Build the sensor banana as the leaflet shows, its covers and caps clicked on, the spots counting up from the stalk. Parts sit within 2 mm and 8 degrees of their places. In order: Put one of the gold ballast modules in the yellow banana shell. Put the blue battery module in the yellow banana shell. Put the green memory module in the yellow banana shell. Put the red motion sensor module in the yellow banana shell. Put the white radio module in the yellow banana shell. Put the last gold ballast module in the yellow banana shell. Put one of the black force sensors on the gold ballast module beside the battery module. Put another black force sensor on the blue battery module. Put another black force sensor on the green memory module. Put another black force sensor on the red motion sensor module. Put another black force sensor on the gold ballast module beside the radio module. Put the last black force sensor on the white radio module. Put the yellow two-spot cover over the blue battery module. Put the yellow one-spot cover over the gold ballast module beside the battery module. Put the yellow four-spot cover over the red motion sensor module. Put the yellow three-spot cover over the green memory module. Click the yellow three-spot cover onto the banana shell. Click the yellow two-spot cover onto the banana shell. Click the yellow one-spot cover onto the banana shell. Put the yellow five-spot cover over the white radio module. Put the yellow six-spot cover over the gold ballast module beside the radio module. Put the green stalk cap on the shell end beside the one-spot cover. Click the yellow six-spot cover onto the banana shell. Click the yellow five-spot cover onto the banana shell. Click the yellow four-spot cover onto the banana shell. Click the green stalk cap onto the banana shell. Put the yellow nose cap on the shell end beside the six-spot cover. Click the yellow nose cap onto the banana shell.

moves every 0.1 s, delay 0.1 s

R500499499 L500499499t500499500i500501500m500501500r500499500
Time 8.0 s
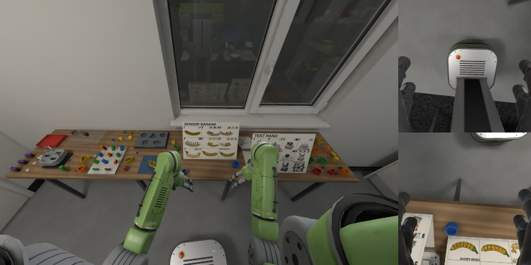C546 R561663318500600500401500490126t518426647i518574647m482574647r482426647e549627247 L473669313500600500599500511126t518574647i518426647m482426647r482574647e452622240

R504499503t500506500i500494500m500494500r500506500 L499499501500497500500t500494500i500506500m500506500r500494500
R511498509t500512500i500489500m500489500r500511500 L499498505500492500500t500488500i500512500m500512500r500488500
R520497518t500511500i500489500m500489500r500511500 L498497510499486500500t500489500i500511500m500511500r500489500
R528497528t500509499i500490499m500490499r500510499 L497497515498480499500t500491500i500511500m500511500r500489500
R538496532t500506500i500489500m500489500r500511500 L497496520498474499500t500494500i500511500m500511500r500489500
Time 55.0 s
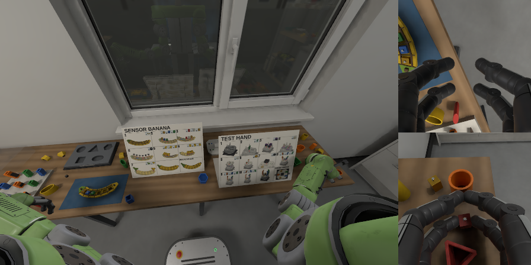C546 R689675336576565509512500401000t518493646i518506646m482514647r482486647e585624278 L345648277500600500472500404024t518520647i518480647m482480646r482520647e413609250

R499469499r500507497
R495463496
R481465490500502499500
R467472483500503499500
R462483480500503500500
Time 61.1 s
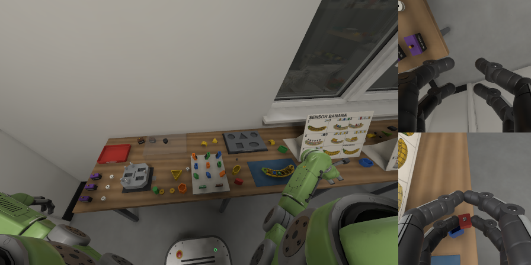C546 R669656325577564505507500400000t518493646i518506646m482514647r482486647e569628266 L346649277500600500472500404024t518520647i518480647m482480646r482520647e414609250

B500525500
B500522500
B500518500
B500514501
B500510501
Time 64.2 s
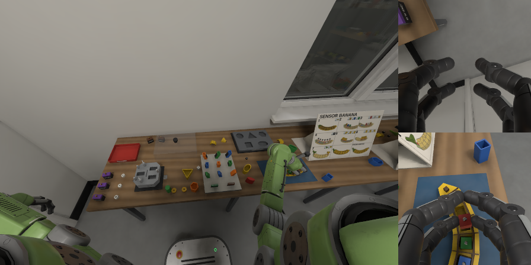C546 R641666340577564504505500400000t518493646i518506646m482514647r482486647e560630268 L345648277500600500472500404024t518520647i518480647m482480646r482520647e413609250

R501514499
R501511499
R500506499t500498499i500501499m500496498r500504498
Rt500492500i500508500m500502499r500498499
Rt500488501i500513501m500505500r500494500
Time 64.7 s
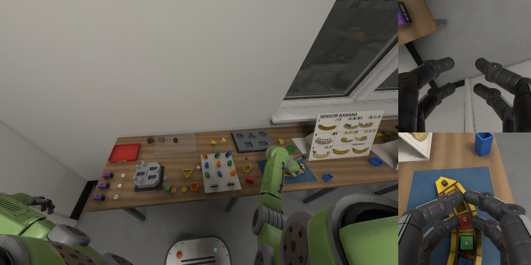C546 R641671340577564504505500400002t518490646i518508646m482515647r482486646e560631268 L345648277500600500472500404024t518520647i518480647m482480646r482520647e413609250

Rt500490501i500512501m500505500r500494500
Rr500494500
Rr500497500
Rr500499500
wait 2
R501490500
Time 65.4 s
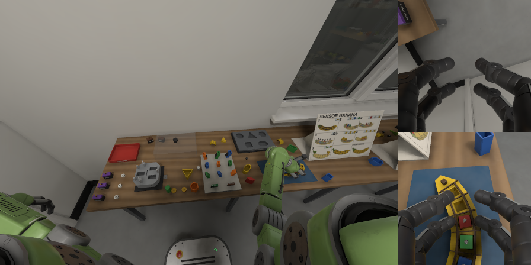C546 R641671340577564504505500400024t518480647i518520647m482520647r482479646e560631268 L345648277500600500472500404024t518520647i518480647m482480646r482520647e413609250

R499480501t500501500m500499500r500501500
R488472504500499500500i500499500
R475470509500498500500
R460479516500496500500
R448491521500495500500
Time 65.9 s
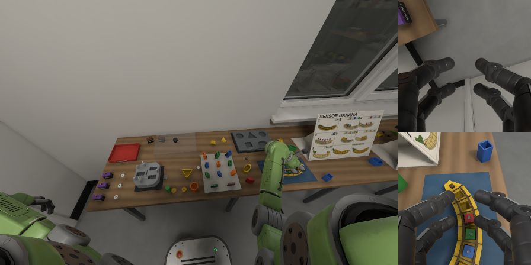C546 R633659344577564506508500400022t518481647i518519647m482519647r482480646e557629268 L345648277500600500472500404024t518520647i518480647m482480646r482520647e413609250

R442498521500495500500
R440500519500494500500
R439500514500494501500
R438500509500495501500
R437500503500495500500
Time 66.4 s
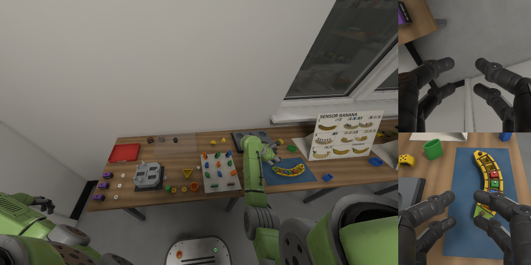C546 R601658354575564515519500402022t518481647i518519647m482519647r482480646e550628268 L345648277500600500472500404024t518520647i518480647m482480646r482520647e413609250

R437501496500494500500
R438501492500494501500
R438500489499495501500
R438500489499495501500
R438501491500494500500
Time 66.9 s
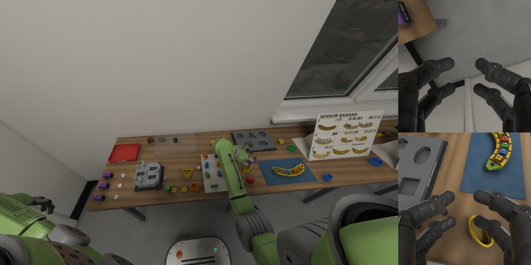C546 R566658351574564523529500404022t518481647i518519647m482519647r482480646e543628264 L346648277500600500472500404024t518520647i518480647m482480646r482520647e414609250

R438500493500494500500
R437500493500494501500
R437500495499494501500
R437501496499494501500
R437500498500494501500
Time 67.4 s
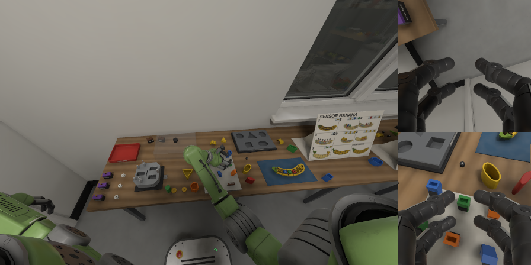C546 R532658348571564531540500408022t518481647i518519647m482519647r482480646e532624267 L346648277500600500472500404024t518520647i518480647m482480646r482520647e414609250

R439501500500494501500
R446506500500494501500
R456511500500495501500
R474515500500497501500
R490517500
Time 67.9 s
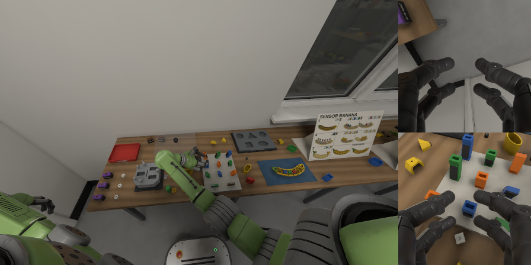C546 R503662348567564537549500413022t518481647i518519647m482519647r482480646e518621273 L346648277500600500472500404024t518520647i518480647m482480646r482520647e414609250

R498511500500499501500
R500503499
R501500499
hold
hold
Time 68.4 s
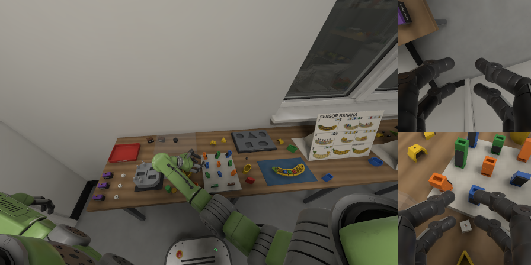C546 R501666348567564538550500413022t518481647i518519647m482519647r482480646e518622273 L346648277500600500472500404024t518520647i518480647m482480646r482520647e414609250

hold
R502500499
hold
hold
R501499500
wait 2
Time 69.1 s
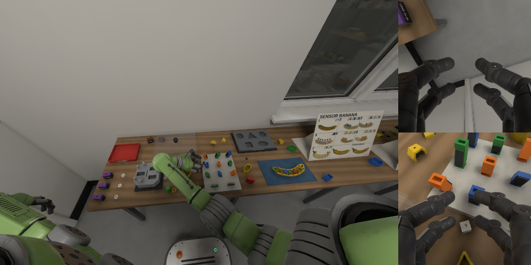C546 R502666348567564538550500413022t518481647i518519647m482519647r482480646e518623273 L346648277500600500472500404024t518520647i518480647m482480646r482520647e414609250

R501509499
R501518498
R501519498
R500516499t500503500i500497500m500497500r500502500
R501510499t500505500i500495500m500495500r500504500
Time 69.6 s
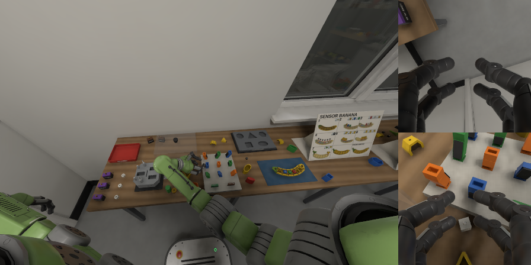C546 R502673348567564538549500413021t518481647i518519647m482519647r482480646e517625273 L346648277500600500472500404024t518520647i518480647m482480646r482520647e414609250

R501504499t500505500i500495500m500495500
R501501499t500505500i500495500m500495500r500504500
R501500499500499500500t500505500i500495500m500495500r500504500
Rt500505500i500495500m500499500r500499500
Rt500505500i500495500m500500499r500499500
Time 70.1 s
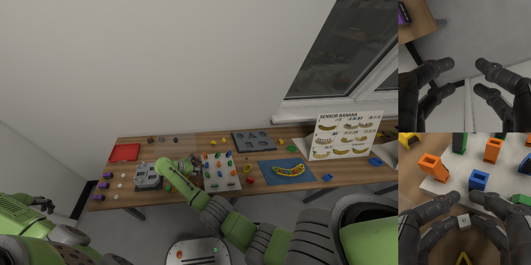C546 R502675348566564538550500413006t518490647i518511647m482514647r482484647e518626273 L346648277500600500472500404024t518520647i518480647m482480646r482520647e414609250

Rt500505500i500495500
Rt500504500i500495500
Rt500502498i500496497m500494498r500506498
R501498500t500503497i500494496m500492497r500508497
R501492499t500502498i500496497m500494498r500505498
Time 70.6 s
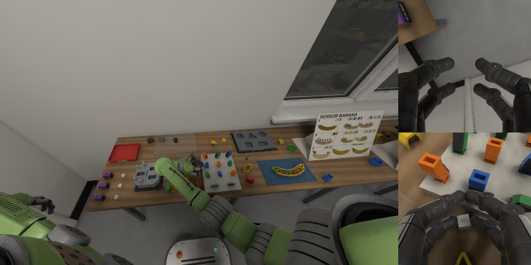C546 R502675348566564538550500414000t518494646i518507646m482513646r482484646e518626273 L346648277500600500472500404024t518520647i518480647m482480646r482520647e414609250

R501483499i500497499m500495499
R502471499
R505461499
R522464499500502500500
R542474499500503500500
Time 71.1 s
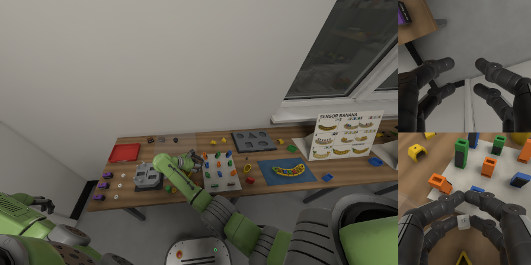C546 R503661348566564539550500414000t518494646i518507646m482513646r482484646e521622271 L346648277500600500472500404024t518520647i518480647m482480646r482520647e414609250

R556485498500503499500
R561494498500504499500
R562499500500504499500
R562500503500504499500
R561500508500504499500
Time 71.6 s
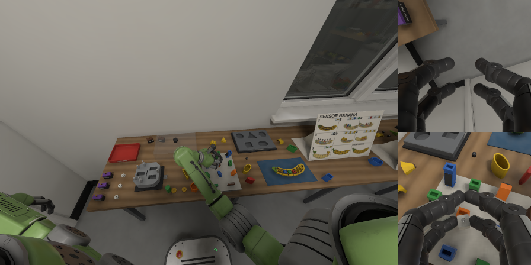C546 R533656348568565535545500411000t518494646i518507646m482512646r482484646e537626264 L346648277500600500472500404024t518520647i518480647m482480646r482520647e413609250

R560500513500504499500
R559500516501504499500
R559500518501504499500
R559500519500503500500
R559500518500503500500
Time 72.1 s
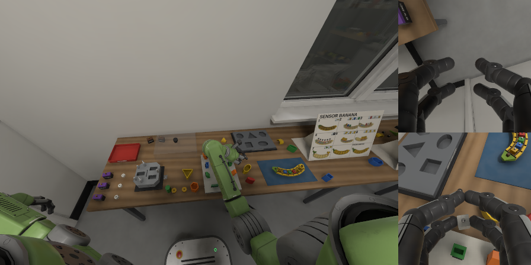C546 R565656356571565529538500408000t518494646i518507646m482512646r482484646e544628266 L346648277500600500472500404024t518520647i518480647m482480646r482520647e414609250

R560500514501503499500e512499510
R561500508501503499500e513499506
R561500501501502500500e514500503
R561500495501502500500
R561500490501503500500
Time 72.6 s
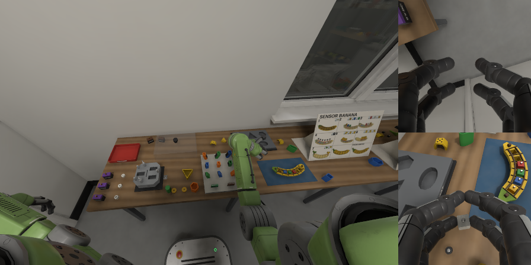C546 R598656361572565525533500406000t518494646i518507646m482512646r482484646e551628269 L346649277500600500472500404024t518520647i518480647m482480646r482520647e413609250

R561500487501503500500
R560500483500503500500
R558500479500503499500
R557500475501503499500
R554500472501503500500
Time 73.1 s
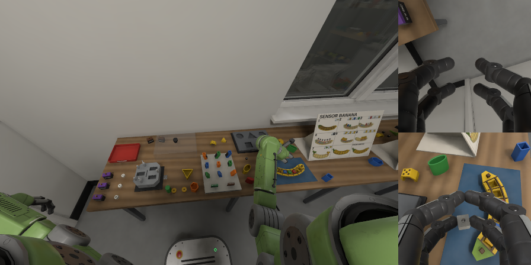C546 R630656353573564521528500404000t518494646i518507646m482512646r482484646e558629268 L345649277500600500472500404024t518520647i518480647m482480646r482520647e413609250

R545508474500503500500
R535518479
R521521488500501499500
R508520495
R502513498
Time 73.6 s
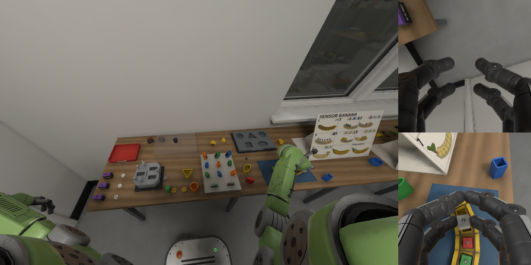C546 R648663343574564519524500403000t518494646i518507646m482513646r482484646e562631266 L345648277500600500472500404024t518520647i518480647m482480646r482520647e413609250

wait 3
R500500499
hold
R500500499
R500500499
hold
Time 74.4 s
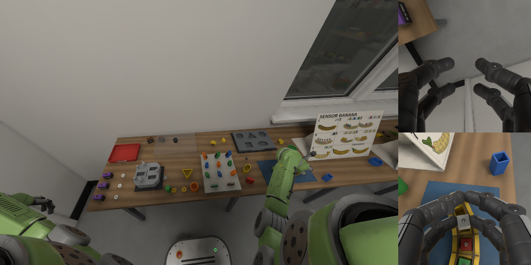C546 R648666343574564519524500403000t518494646i518507646m482512646r482484646e562631265 L345649277500600500472500404024t518520647i518480647m482480646r482520647e413609250

R500500499
hold
R500502499
R501508498500498500500
R501512498500497500500
R501513499
R500510499t500501500i500498499m500496499
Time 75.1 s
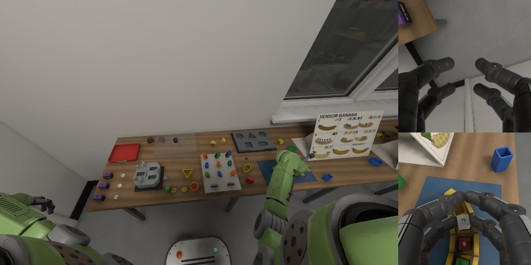C546 R648670342574564520527500404000t518494646i518507646m482512646r482484646e561633264 L345649277500600500472500404024t518520647i518480647m482480646r482520647e413609250

R500505499t500496500i500503499m500500499r500502499
Rt500490501i500510501m500505500r500498500
Rt500487501i500512501m500507500r500496501
Ri500510501m500506500r500496501
Rr500495501
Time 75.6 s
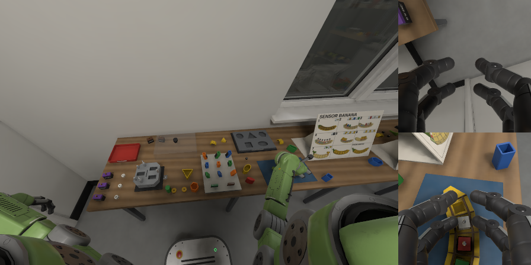C546 R648671342574564521527500404021t518481647i518518647m482519646r482483646e561633264 L345649277500600500472500404024t518520647i518480647m482480646r482520647e413609250

hold
Rr500495501
Rr500495501
Rr500498501
Rr500501500
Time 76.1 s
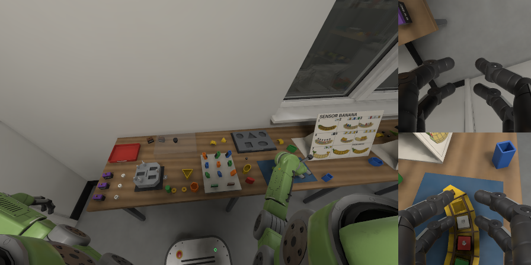C546 R648672342574564520527500404024t518480647i518520647m482520646r482479647e561633264 L345648277500600500472500404024t518520647i518480647m482480646r482520647e413609250

hold
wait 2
R500492500
R500482499500499501500t500501500r500501500
R500474496500494503500i500499500m500499500
R499470493499488505500r500501500
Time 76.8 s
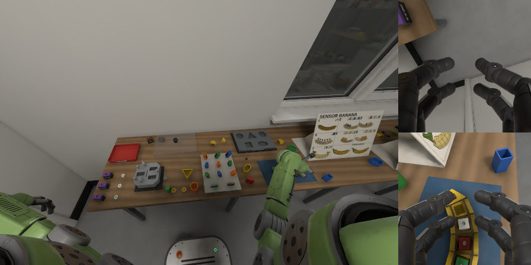C546 R648665342572566523531500405023t518480647i518520647m482520646r482480647e561631263 L345649277500600500472500404024t518520647i518480647m482480646r482520647e413609250

R498477488497481507500
R498488485495475509500
R498495484494473509500
R498498485494472509500
R498499487494475508500
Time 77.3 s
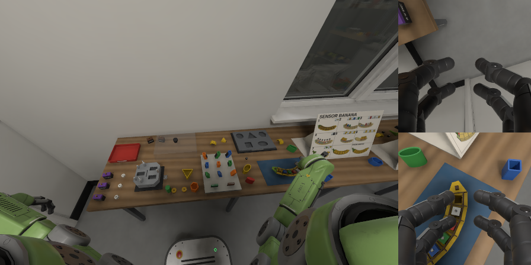C546 R645658336546578543569500428022t518481647i518519647m482519646r482480647e562627257 L345649277500600500472500404024t518520647i518480647m482480646r482520647e413609250

R499499489494479506500
R499499492495485504500
R499500494496490503500
hold
R501499498
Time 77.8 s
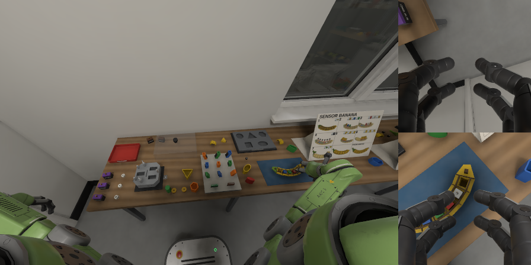C546 R644659332529584546585500447022t518481647i518519647m482519646r482480647e566625258 L345649277500600500472500404024t518520647i518480647m482480646r482520647e413609250

R501499499500500500500
hold
hold
B500498500
B500495500
B500492500
